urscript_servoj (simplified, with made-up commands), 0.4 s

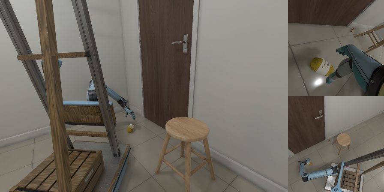R joints -31 81 -43 91 23 32 93, 864 -149 189, -3 5 -100, -18 -98 -4, 96, tips 15 -12 123, 21 106 124, 4 106 125, -13 107 122, -28 104 102. Torso joints 178. Camera -654 -622 960, 94 18 -30, 17 -98 -5
servoj([-0.5461, 1.4216, -0.7456, 1.5968, 0.4097, 0.5670, 1.6280])
rq_move(0)
set_thumb([0.015, -0.012, 0.123])
set_index([0.021, 0.106, 0.124])
set_middle([0.004, 0.106, 0.125])
set_ring([-0.013, 0.107, 0.122])
set_little([-0.028, 0.104, 0.102])
set_torso([0.178])

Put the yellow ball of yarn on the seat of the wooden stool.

servoj([-0.5571, 1.4061, -0.7437, 1.6343, 0.4142, 0.5491, 1.6207])
set_torso([0.132])
